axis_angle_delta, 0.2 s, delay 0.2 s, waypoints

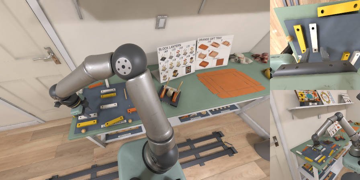R 336 360 58, 0 -18 -98, 100 0 0, 37. Base. Camera 8 133 588, 64 -15 -75, -22 -98 0

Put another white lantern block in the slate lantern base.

position: 0.0 -0.5 -3.4; rotation: 0.14 -0.61 -0.78 0.6
